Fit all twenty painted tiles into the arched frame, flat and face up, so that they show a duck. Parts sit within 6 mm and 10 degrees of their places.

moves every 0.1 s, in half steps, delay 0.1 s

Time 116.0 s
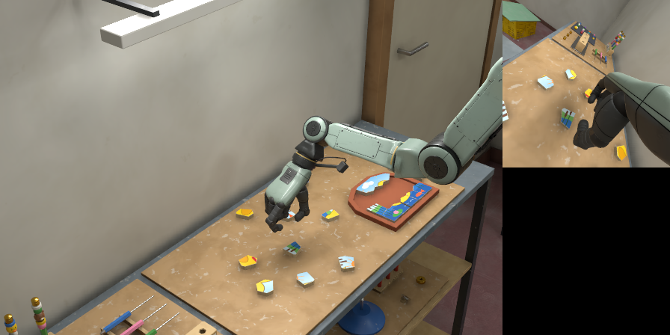C533 R515786614500600500422500437027t522525628i522588630m508552589r487548579e603717585

R500538500e502542499
R500526500e502532499
hold
R500500500
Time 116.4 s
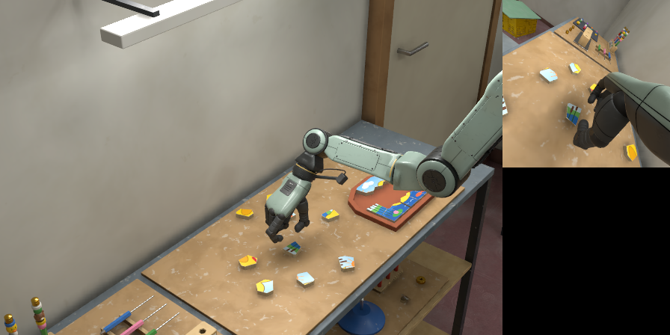C533 R515794615500600500422500437027t522525628i522588630m508552589r487548579e603726585

hold
hold
R509510489
R518520477
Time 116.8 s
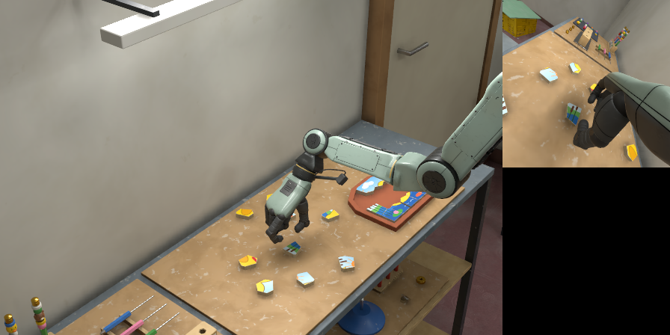C533 R515794615500600500422500437027t522525628i522588630m508552589r487548579e603726585

R518524480
R511522488
R505522494
R500520500t500501500i500499500
